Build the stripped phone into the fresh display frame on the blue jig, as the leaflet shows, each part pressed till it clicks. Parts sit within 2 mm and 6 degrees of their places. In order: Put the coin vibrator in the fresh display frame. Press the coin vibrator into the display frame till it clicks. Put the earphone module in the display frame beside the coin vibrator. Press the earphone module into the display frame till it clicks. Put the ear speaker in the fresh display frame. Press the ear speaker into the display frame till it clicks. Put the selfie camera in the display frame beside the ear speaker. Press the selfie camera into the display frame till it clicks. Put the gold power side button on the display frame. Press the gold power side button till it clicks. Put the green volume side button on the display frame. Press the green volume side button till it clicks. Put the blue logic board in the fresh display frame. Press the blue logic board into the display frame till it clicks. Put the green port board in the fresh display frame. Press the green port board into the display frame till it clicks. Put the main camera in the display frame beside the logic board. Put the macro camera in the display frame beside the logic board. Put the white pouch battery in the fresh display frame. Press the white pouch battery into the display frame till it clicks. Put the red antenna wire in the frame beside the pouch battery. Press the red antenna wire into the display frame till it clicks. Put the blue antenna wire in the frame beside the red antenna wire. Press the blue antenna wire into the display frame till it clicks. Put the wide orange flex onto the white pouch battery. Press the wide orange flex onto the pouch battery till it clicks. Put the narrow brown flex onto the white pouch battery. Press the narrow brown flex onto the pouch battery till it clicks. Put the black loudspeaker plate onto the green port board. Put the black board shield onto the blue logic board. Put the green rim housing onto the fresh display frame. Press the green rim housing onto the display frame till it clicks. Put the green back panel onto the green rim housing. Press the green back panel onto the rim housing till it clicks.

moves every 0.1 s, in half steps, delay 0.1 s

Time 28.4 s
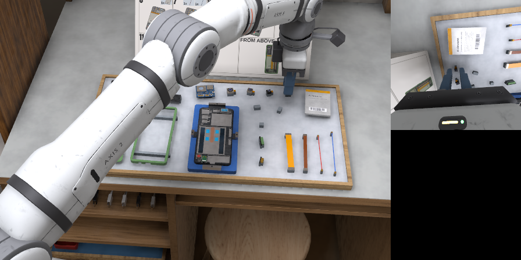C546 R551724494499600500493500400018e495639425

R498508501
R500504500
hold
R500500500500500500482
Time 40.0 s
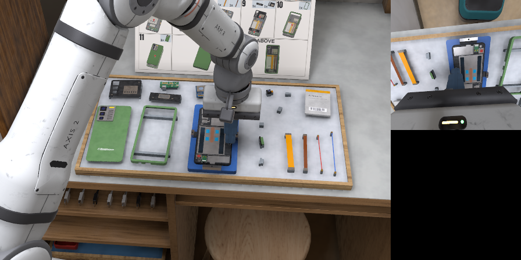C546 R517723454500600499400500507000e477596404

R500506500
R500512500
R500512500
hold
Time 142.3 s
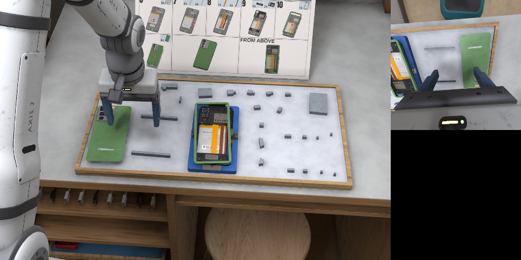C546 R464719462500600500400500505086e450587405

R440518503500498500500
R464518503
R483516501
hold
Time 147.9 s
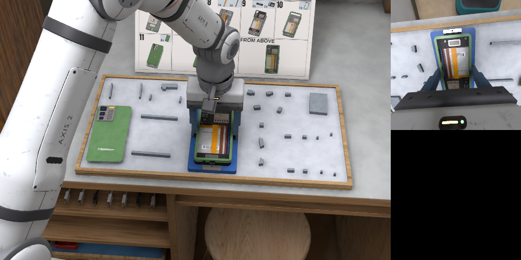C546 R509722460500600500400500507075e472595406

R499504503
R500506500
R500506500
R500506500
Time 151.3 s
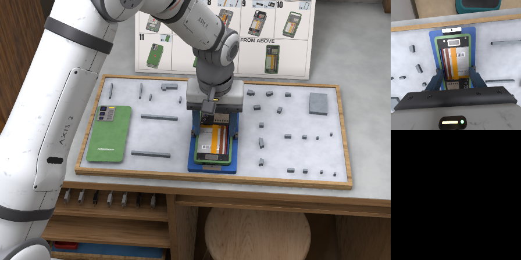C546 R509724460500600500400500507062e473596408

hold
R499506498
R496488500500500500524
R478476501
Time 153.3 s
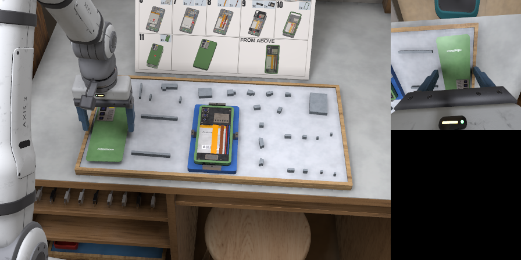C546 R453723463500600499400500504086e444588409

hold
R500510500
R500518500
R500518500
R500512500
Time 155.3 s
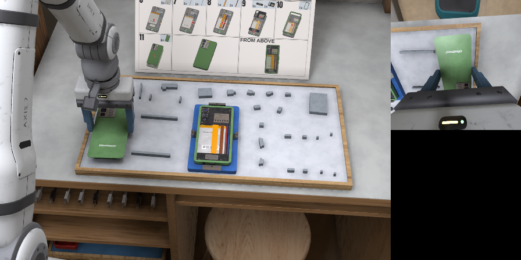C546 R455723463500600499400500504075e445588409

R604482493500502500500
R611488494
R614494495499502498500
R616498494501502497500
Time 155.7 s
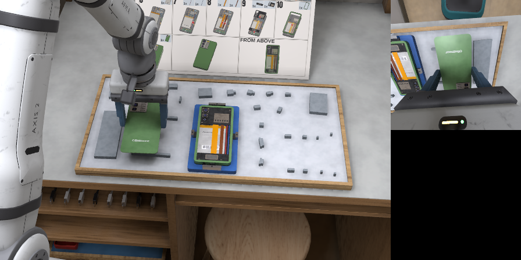C546 R474719462499600499400499505075e454588405

R611502494
R604504493499502498500
R590508495499502498500
R573512496
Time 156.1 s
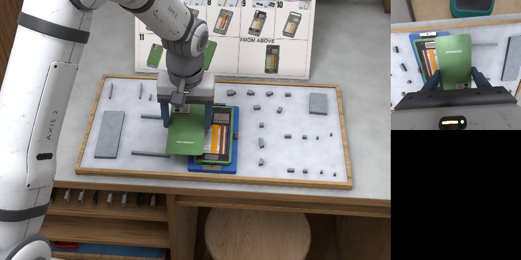C546 R497719460499600500400499506075e465591405

R551512497
R528512498500502500500
R513508501
hold
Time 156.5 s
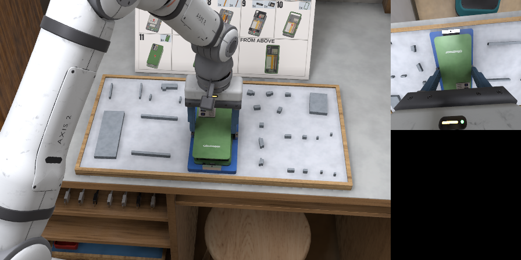C546 R508721460499600499400499507075e472595406

hold
hold
R497504499
R500508500
R500510500
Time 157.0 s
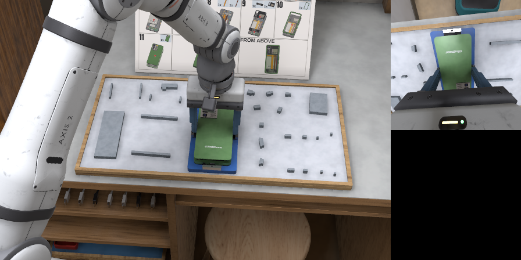C546 R509722460499600499400499507075e472596407

R500506500500500500510
R499504498500500500506
hold
R500500500
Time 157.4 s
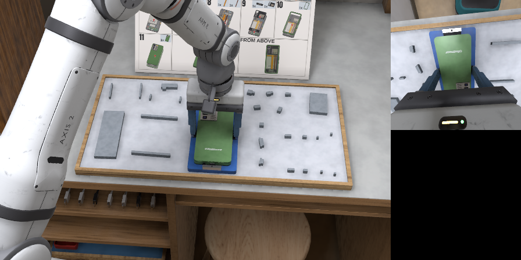C546 R509724460499600499400500507084e473596407

hold
R500492500
R500488500
R500488500
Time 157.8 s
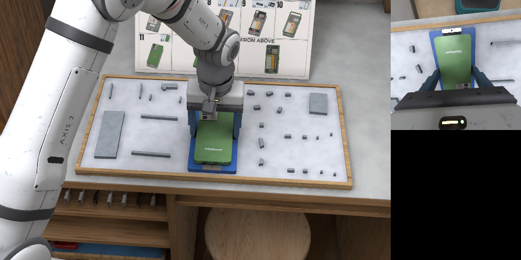C546 R509723460499600499400499507081e473596407

hold
hold
R500500500500500500474
hold
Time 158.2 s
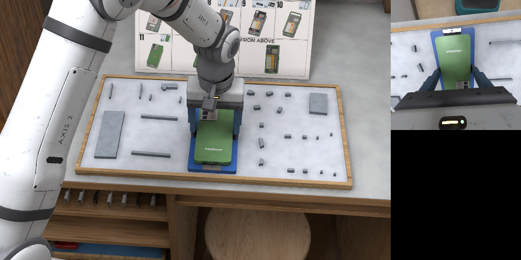C546 R509722460499600499400499507081e472595407

hold
hold
hold
hold
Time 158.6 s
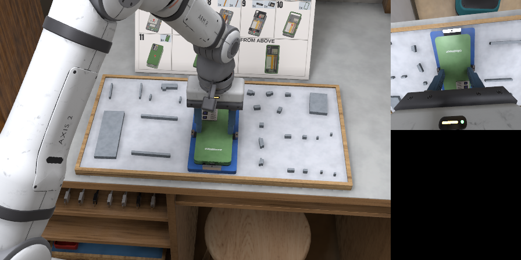C546 R509722460499600499400499507055e472595407

hold
R500504500
R500510500
R500512500
R499512498
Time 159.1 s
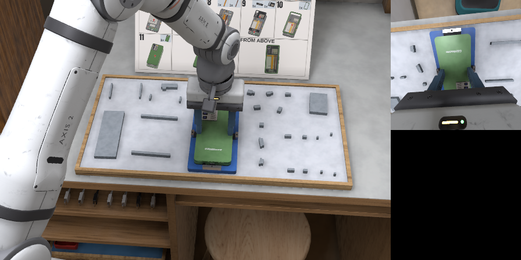C546 R509723460499600499400499507055e473596407

R499514498
R499518498
hold
hold
R500500500
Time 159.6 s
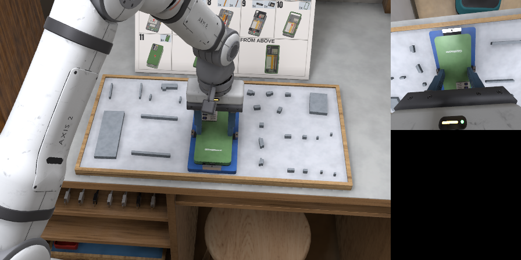C546 R509723460500600500400500507055e473596407

R498480496500500500540
R492454486500500500540
R482434471500500500540
R478420466500500500536
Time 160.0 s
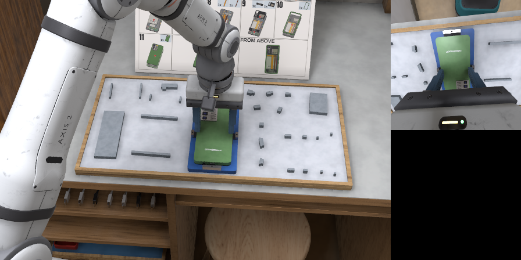C546 R508719459499600500400500507063e471594405

R477412464
R479408463
R480414465
R482430471
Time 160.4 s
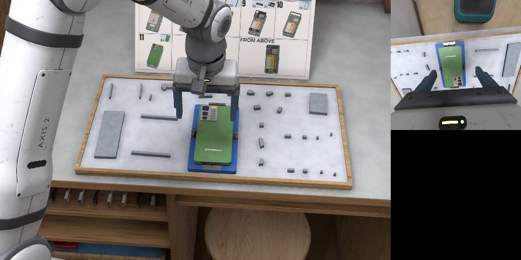C546 R504702452500600500400500507099e463583393

R487448480
R494472487
R498490496
hold
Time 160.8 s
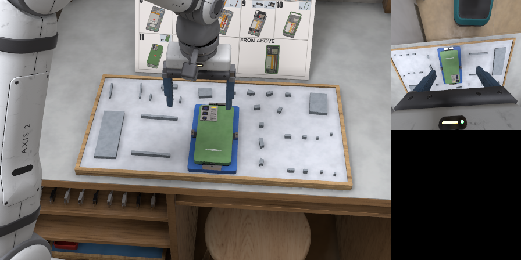C546 R501691447500600500400500507099e457578384

hold
hold
hold
hold
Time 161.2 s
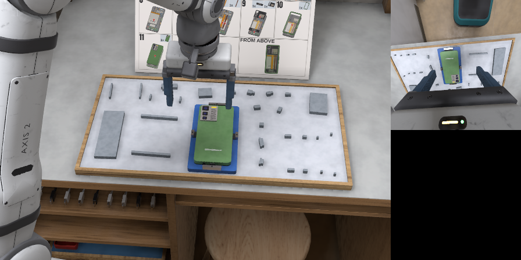C546 R501690447500600500400500507099e457578384

hold
hold
hold
hold
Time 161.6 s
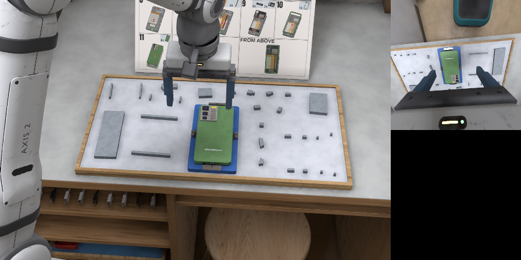C546 R501691447499600500400500507099e457578384

hold
hold
hold
hold
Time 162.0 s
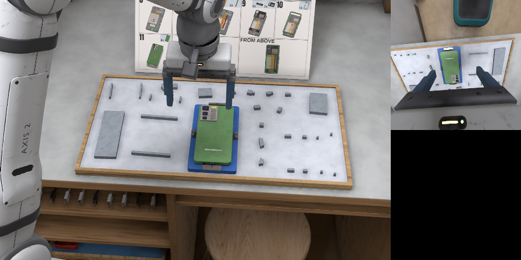C546 R501691447499600500400500507099e457578384

done
